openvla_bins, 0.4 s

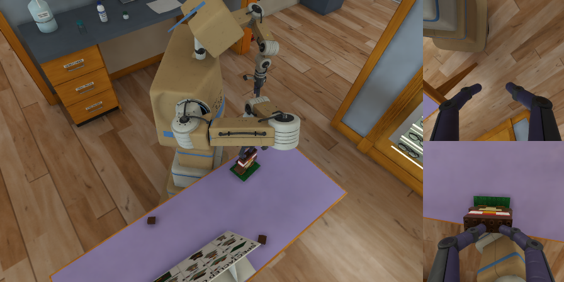R 162 56 1205, 0 58 82, -71 58 -40, 22, tips 0 -21 144, 0 18 144. L 253 -261 1514, -2 60 80, 1 -80 60, 43, tips 0 31 146, 0 -29 147. Base. Camera 1861, 2 -60 -80

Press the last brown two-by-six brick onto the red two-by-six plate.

129 126 125 125 125 131 46 128 119 131 128 141 133 128 128 128 128 128 128 89 128 128 128 128 128 128 128 128 128
